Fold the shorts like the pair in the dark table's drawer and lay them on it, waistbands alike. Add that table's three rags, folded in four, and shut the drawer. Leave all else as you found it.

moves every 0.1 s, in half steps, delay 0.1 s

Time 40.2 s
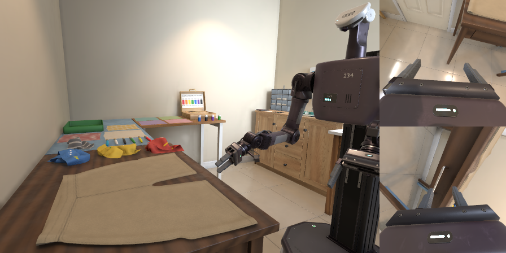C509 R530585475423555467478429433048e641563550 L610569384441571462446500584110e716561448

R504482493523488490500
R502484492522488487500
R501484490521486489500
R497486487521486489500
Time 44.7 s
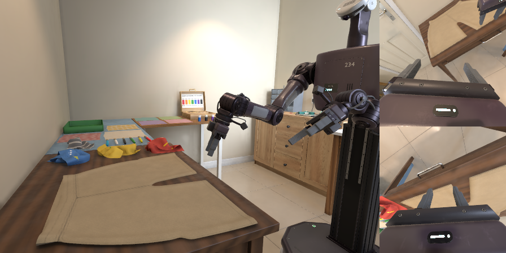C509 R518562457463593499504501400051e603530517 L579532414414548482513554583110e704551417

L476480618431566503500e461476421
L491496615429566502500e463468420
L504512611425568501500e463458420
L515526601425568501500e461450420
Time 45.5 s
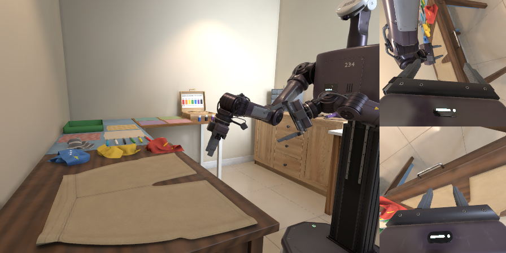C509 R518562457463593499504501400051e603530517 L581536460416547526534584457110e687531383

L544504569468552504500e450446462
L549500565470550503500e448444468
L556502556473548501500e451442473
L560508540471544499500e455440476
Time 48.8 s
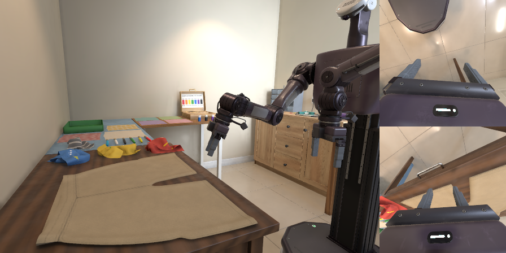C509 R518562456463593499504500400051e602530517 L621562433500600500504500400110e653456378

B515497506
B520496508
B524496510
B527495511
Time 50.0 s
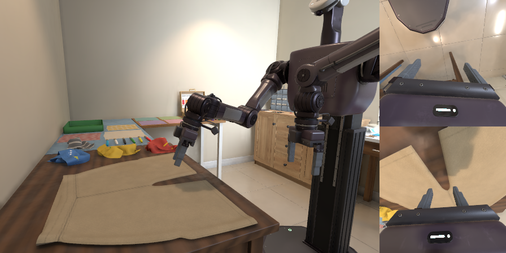C509 R482562425463593495516501401051e557530494 L588562414500600500516500401110e625456363

B550492520
B551492521
B551491521
B551491521
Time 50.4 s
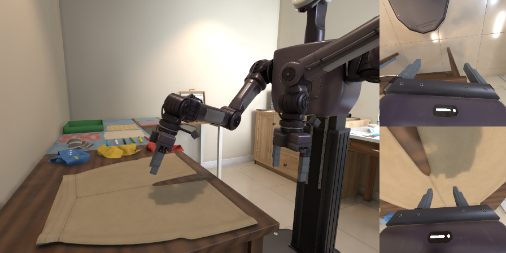C509 R465562406464593492522501403051e535530480 L570562402500600500523500403110e611456353

B550491520
B549491520
B547491519
B545492519
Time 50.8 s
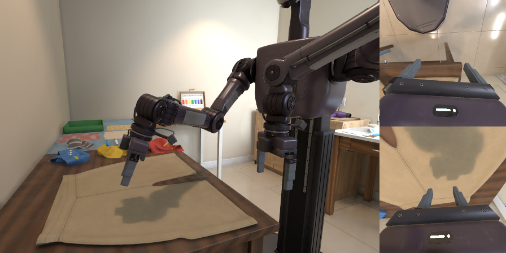C509 R449562387465593490529501404051e514530465 L554562390500600500529500404110e598456343

B543493518
B540493517
B537493515
B534493514
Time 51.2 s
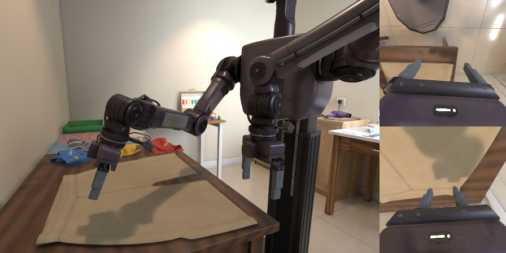C509 R436562369465593488534501406051e498530452 L542562378500600500534500406110e589456334

B531494512
B527495511
B522496509
B518497508
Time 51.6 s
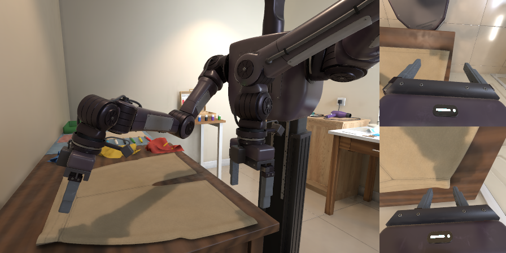C509 R428562357466593487537501407051e487530442 L533562370500600500537500407110e582456328

B514498506
B509498504
B504499501
hold
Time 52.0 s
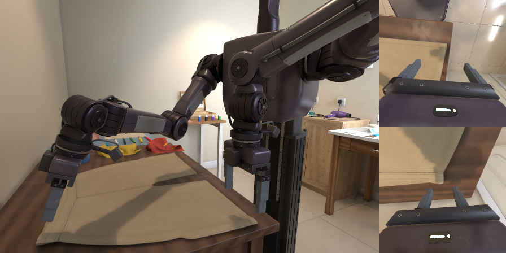C509 R425562351466593486539501408051e484530439 L530562366500600500539500408110e580456326

hold
hold
hold
hold
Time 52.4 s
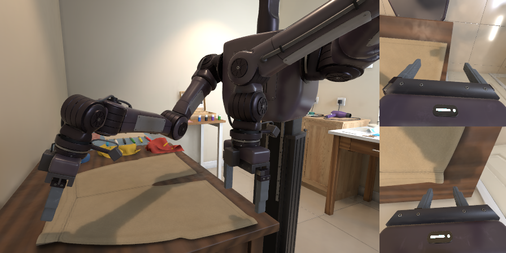C509 R425562352466593486539501408051e484530439 L530562366500600500539500408110e580456326

E493507
E480520
E470530
E474526
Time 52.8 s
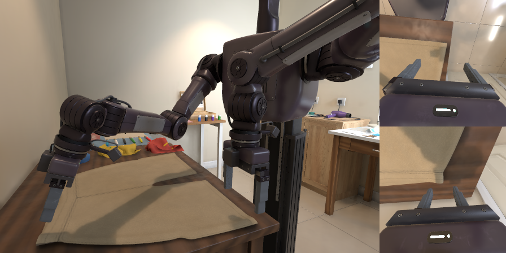C509 R425562352466593486539501408051e484530439 L530562366500600500539500408110e580456326

hold
hold
hold
hold
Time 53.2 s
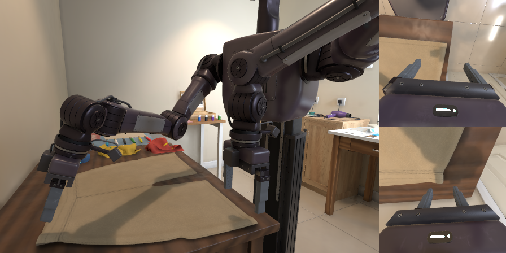C509 R425562352466593486539501408051e484530439 L530562366500600500539500408110e580456326

hold
hold
R497504510 L503504511500500500486
R491510518500500500497 L507512520500500500460
R485516524 L510520528
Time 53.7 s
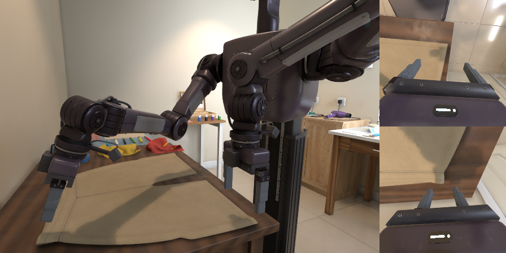C509 R423564354466593486539501408051e484530440 L531564369500600500539500408105e578457326

R484522526 L509528530500500500460
R488530523499500502496 L506534526498500499460
R491536518 L504538518498500499463
R492538511 L502540513
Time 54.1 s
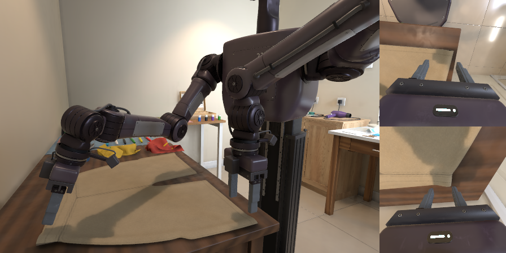C509 R421570358465593486539500408046e483533444 L532571373500600500539499408054e572462327

R494538508 L502540505
R497530505 L501532503
R501522503 L500522500
R504512502498500499500 L502512501
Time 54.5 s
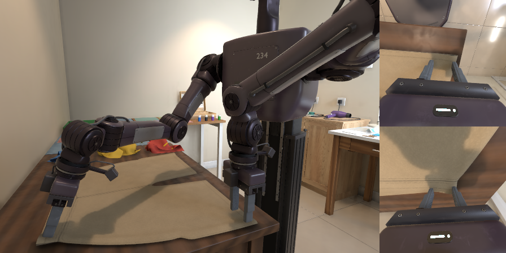C509 R420578359465593486539500408046e483534445 L532579374500600500539500408046e569467327

hold
hold
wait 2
R499500502 L502500501
R499502502 L501502503
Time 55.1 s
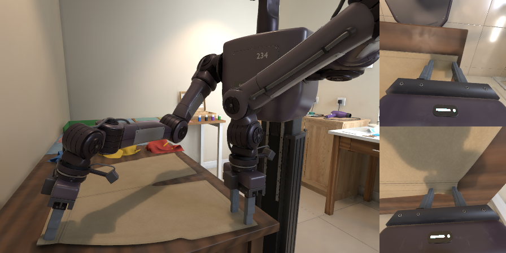C509 R420578359466593485539500408046e484534445 L532579374500600500539500408046e569467327

R499504502 L501504503
R500504500
R500504500 L502502501
L502504501
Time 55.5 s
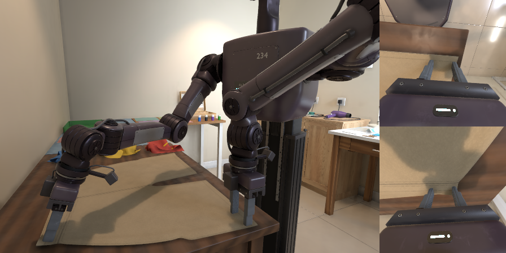C509 R419579359466593485539500408046e484534445 L532580374500600500539500408046e569468327

R499502502
hold
hold
L502502501
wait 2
R500504500500500500493 L502502501500500500493
hold
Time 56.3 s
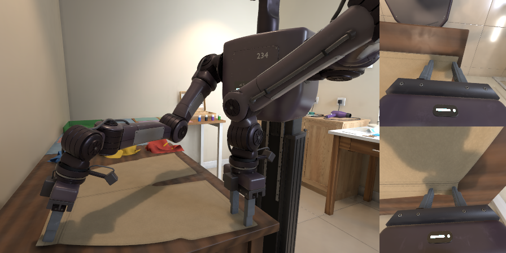C509 R419579358466593486539500408046e483533445 L532580374500600500539500408046e569468327

R499502502 L502502501500500500493
hold
hold
hold
R500504500500500500494 L502504501498500499493
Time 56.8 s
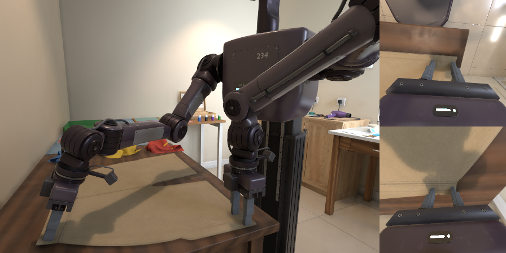C509 R419579358466593486539500408039e483533445 L531580374500600500539500408039e569468327

hold
L503502499
hold
R501504503500500500493 L502504501500500500494
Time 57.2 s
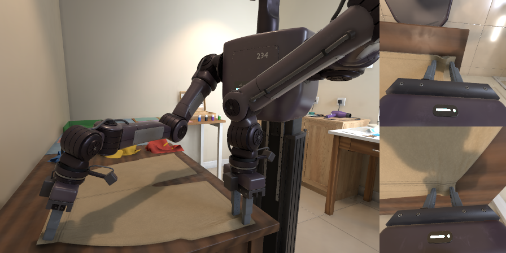C509 R419579358466593486539500408033e483533444 L531580374500600500539500408033e569468327

hold
hold
R499506502
R499506502500500500494 L503504499501500498493
R501504503
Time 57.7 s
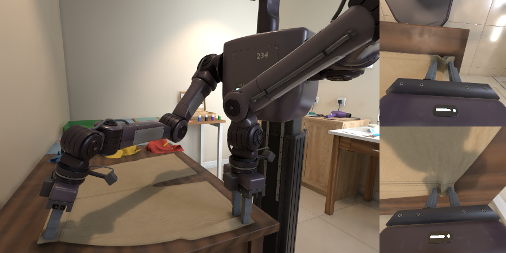C509 R419579358466593485539500408021e483533444 L531580374500600500539500408021e569468327

L503504499498500499500
hold
R502506501500500500494 L503504499500500500494
hold
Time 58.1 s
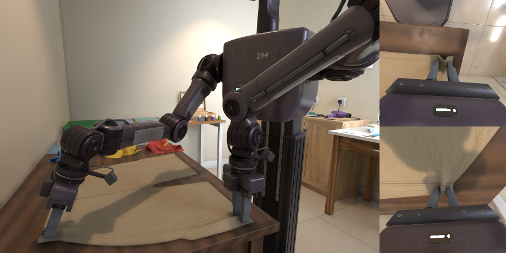C509 R419579358466593485539500408016e483533445 L531580374500600500539500408016e569468327

L504504500
hold
R501504503500500500494 L504504500498500499494
hold
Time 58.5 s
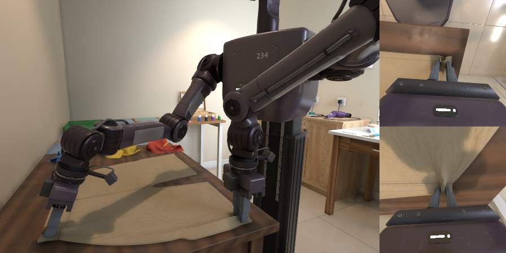C509 R419579358466593485539500408010e483533445 L531580374499600500539500408010e569468327

hold
hold
R501506503500500500496 L504504500501500498496
hold
R502504501
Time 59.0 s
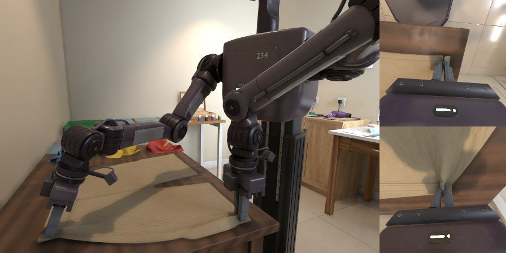C509 R419579358465593485539500408008e483534445 L531580374499600500539500408005e569468327

hold
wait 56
R500494504 L503494504
R500484509 L501482507
R498472512 L498470508
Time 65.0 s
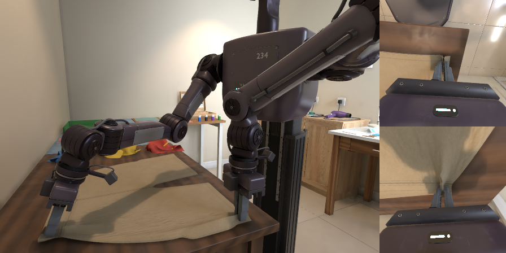C509 R419578359466593485539500408005e484534445 L531578374500600500539500408005e569467327

R498462517 L496462512
R498458521 L494458515500498500500
R496460525501500503500 L493460517502494501500
R492460528500500504500 L491462518506488501500
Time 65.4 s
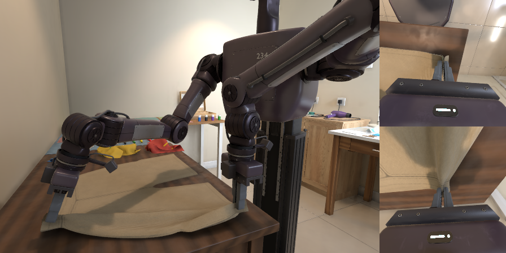C509 R418569363465593485539500408005e484535447 L529570377499600501541501409005e570462328

R491458529497500505500 L492462516509484500500
R492458532497500505500 L490464515510484503500
R492460536499500506500 L489466517510484503500
R491464538499500506500 L490468519511484501500
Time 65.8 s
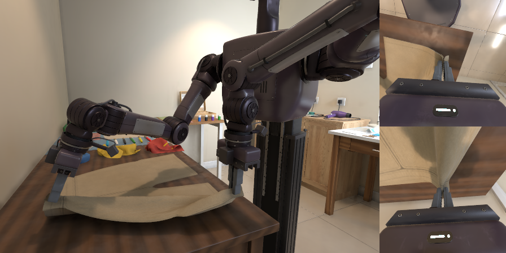C509 R416561369462591484539500408005e484538452 L527563380498600507550507414005e574460327

R490468540497500505500 L488470518511484501500
R489472542497500505500 L488470518508484502500e510490498
R489478542499500506500 L488472518508484502500e507492499
R490484540 L488476518511482501500e507498499
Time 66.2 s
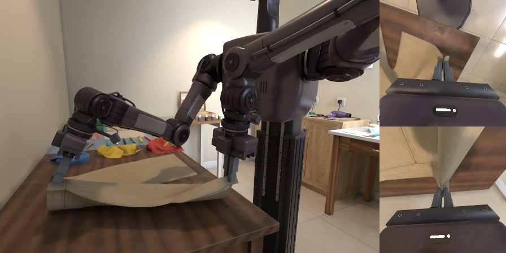C509 R414555378458589482539500408005e486540456 L524556384495599514560514421005e576458326

R489488542498500504500 L488478518511482501500
R489492542497500505500 L488478518512482499500
R488492544 L490478519512482499500
R487492545500500504500 L490478519512482499500
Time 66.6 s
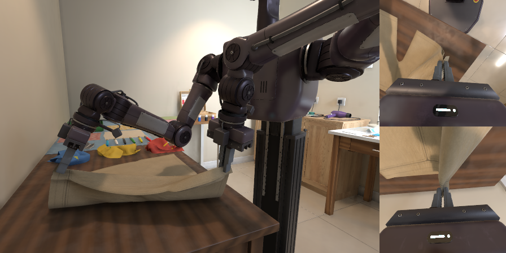C509 R411553387455587481539500408005e488543461 L521551388493597521571520432004e578459325

R489492546499502506500 L487480520512484499500
R488492548497502505500 L487482520512484499500
R485494549498500504500 L487482520512482499500
R487496545498500504500 L490484519512482499500
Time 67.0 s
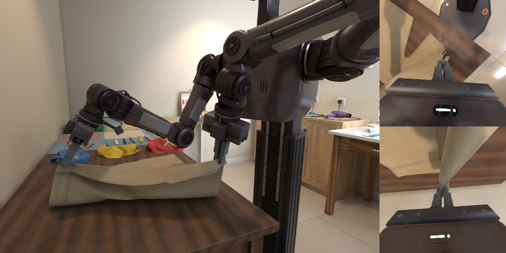C509 R408551398452586480538500408005e491545465 L518547392490595529579525444004e579460325

R489496542498500504500 L491488518509484500500
R491498534 L492490514507488499500
R493498526501500503500 L494494511506492501500
R497498514 L497496505
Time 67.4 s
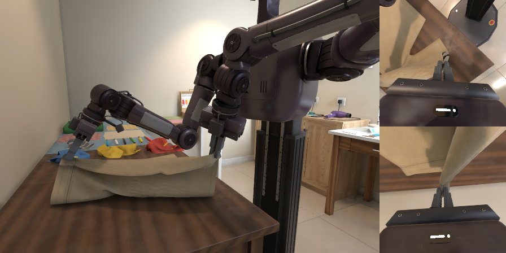C509 R405551406451585479539500408005e494547467 L516544396487593534585528455004e580462324

hold
hold
hold
hold
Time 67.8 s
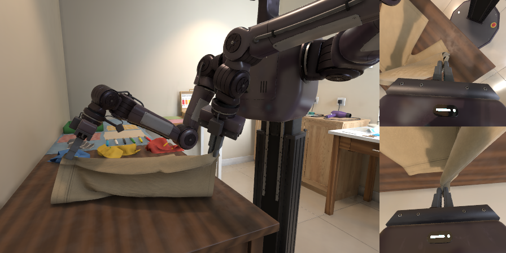C509 R405551407450584480539501408005e494547468 L515544396486593534585529456004e580462324

hold
L504500500
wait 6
R503498499 B499499500
R502498496
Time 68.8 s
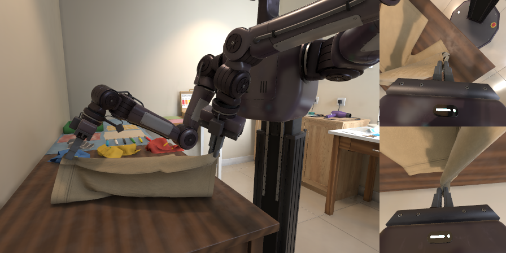C509 R405551407450584480539501408005e494547468 L516544396486593534585529456004e580462324

R502498496 B499498500
R505498496 B499497500
R506498494 L502498501 B499496500
R504498493 B498496500
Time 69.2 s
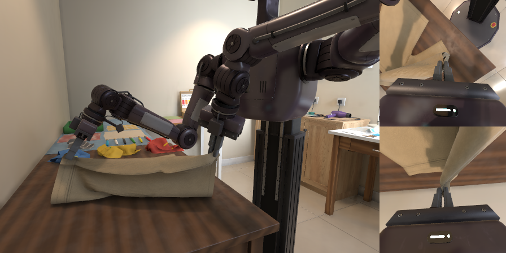C509 R405551407450584480539501408005e493547469 L515544397486593534585529456004e579462326

R505498491 B498495500
R505496491 B498494500
R506496489 B498494500
R507500488 B497494500
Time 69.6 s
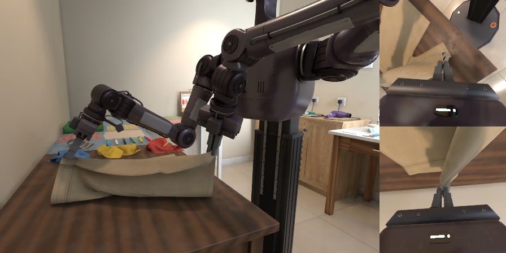C509 R405551407450584480539501408005e491546471 L514544400486593534585529456004e578462328

R507498488 B497493501
R508496486 B497492501
R507498483 B497492500
R507500483 B496491500
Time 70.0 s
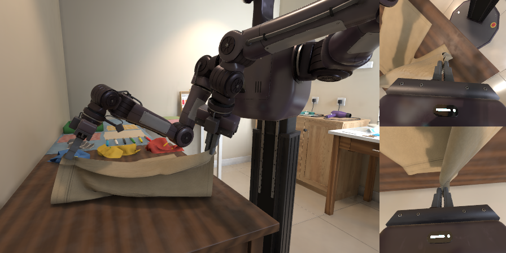C509 R405551406450584480539501408005e489546474 L513544403486593534585529456004e577462331

R509498484 B496491500
R509498482 B496490500
R509498480 B496490500
R510498478 B495489501
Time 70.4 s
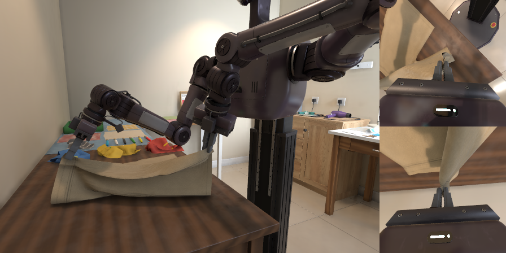C509 R405551406450584480539501408005e485545478 L511544407486593534585529456004e576462336

R509498480 B495489501
R511498479 B495488500
R511498476 B495488500
R511498476 B495488500
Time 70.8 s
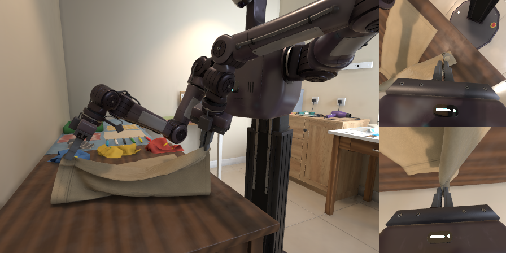C509 R405551406450584480539501408005e482544482 L509544413486593534585529456004e574462341

R511496476 B495487500
R511498476 B495487500
R512498474 B494487501
R512498473 B494486501
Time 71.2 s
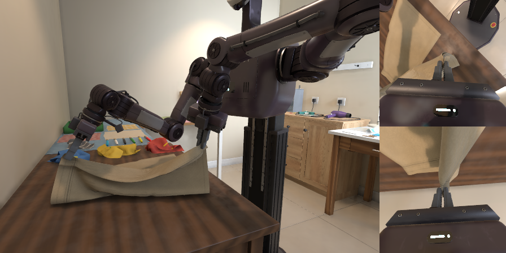C509 R405551406450584480539501408005e477542486 L507544419486593534585529456004e572462347

R513498473 B494485501
R511498472 B494486500
R511498472 B494486500
R514496471 B494485500
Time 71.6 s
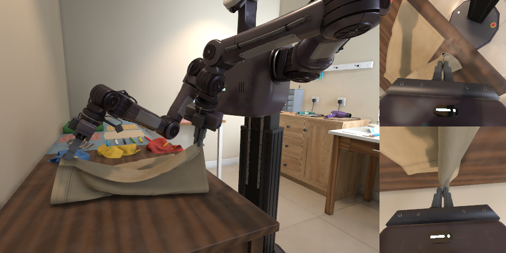C509 R405551406450584480539501408005e473540489 L505544426486593534585529456004e570462354

R513496471 B494484501
R513498473 B494485500
R512498470497500501500 B494485500
R513500468 B493484500
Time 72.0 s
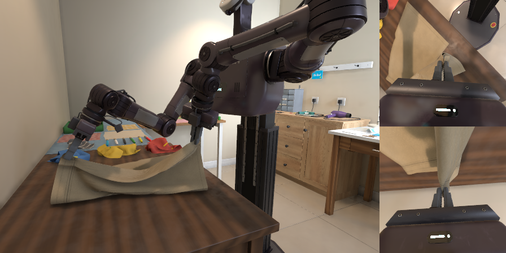C509 R404551406450584479539500408005e469538493 L502544432486593534585529456004e567462361

R514498469 B493484501
R514496471 B493484501
R514498471 B494484500
R512498470 B494485500
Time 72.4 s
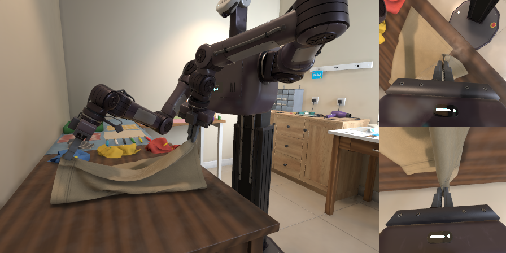C509 R405551406450584479539500408005e465536496 L499544440486593534585529457004e564462368

R512498470 B494485501
R515498469 B493484501
R515498469 B493484500
R513498473 B493484500
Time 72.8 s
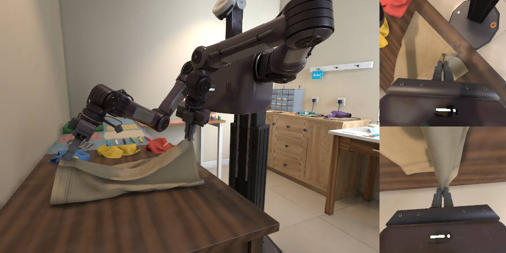C509 R405551405450584479539500408005e461533498 L497544446486593534585529457004e562462375

R511496472 B494485500
R512498470 B494485501
R512498470 B494485501
R514498471 B494485501
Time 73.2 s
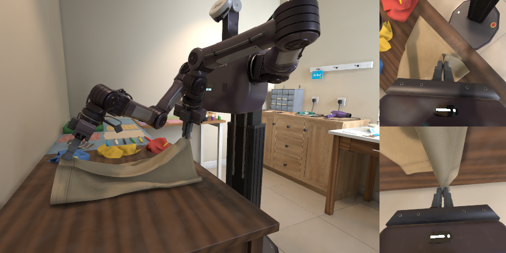C509 R404551405450584479540500408005e458530500 L494544452485593534585529457004e559462382

R513496473500500500500 B494485500
R512498475 B494485500
R512498475 B494485500
R512498475 B494486500
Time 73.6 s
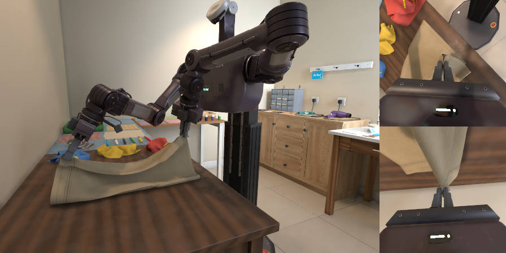C509 R404551405450584479540500408005e456527501 L492544459485593534585529457004e557462389

R510496474 B494486500
R512498475 B494487501
R511498476 B494487501
R511498476 B495487500
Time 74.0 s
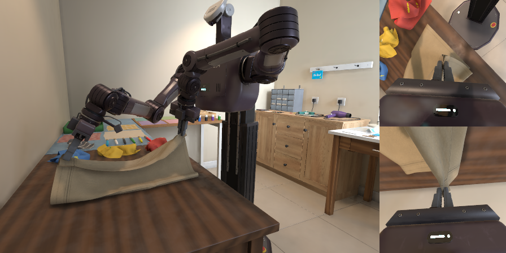C509 R404551405450584479540500408005e455523503 L489544466485593534585529457004e555462395

R510496478 B495488500
R509498480 B495488500
R509498480 B495488500
R511496481 B496489501
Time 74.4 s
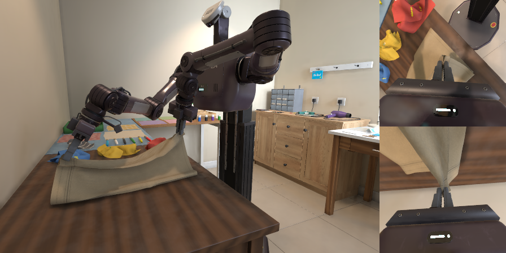C509 R404551405450584479540500408005e454520504 L487544471485593534585529457004e553462400

R510498482 B496490501
R508498482 B496490500
R510498483 B496490500
R508496486 B496491500
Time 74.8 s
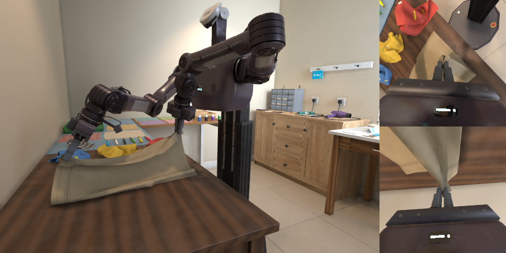C509 R404551405450584479540501408005e454516504 L486544475485593534586529457004e551462405

R508498486 B496492500
R507498488 B496492500
R507496488 B497492501
R506498490 B497493501
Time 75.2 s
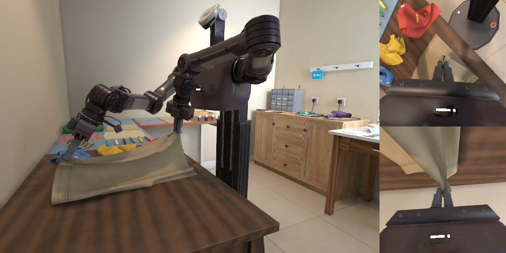C509 R404551405450584479540500408005e454513504 L484544479485593534586529457004e550462409

R503498490 L501498503501500498500 B498494500
R504498493 B498494500
R507498492 B498495500
R506496494 B498496500
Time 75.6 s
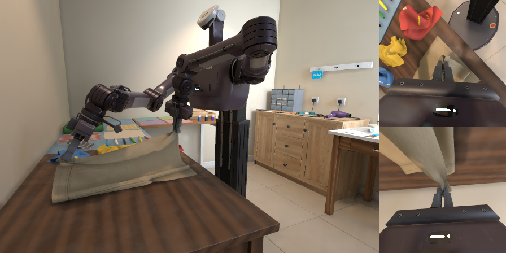C509 R404551404450584479540500408005e455510504 L483544482486593534586529458004e549462411

R504496497 B498496500
R504498497 B498496500
R503498499
R502496501 B500498500
